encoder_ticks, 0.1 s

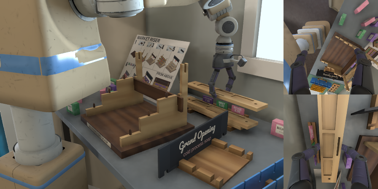R joints 96 26 -127 46 -66 27 -36, 505 -397 114, 0 0 -100, -87 49 0, 52, tips 0 -35 146, 0 34 146. L joints 123 6 -83 117 -84 33 25, 259 74 324, 0 0 -100, 100 0 0, 126, tips 0 75 146, 0 -74 147. Torso joints 549. Base. Camera -438 -565 436, 84 44 -33, 45 -89 -4
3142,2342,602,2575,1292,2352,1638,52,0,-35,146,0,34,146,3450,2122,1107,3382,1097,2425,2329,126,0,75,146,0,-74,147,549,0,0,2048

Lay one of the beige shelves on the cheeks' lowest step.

3238,2350,608,2620,1206,2375,1629,38,0,-17,142,0,8,139,3449,2122,1106,3383,1097,2425,2329,126,0,75,146,0,-74,147,549,0,0,2048
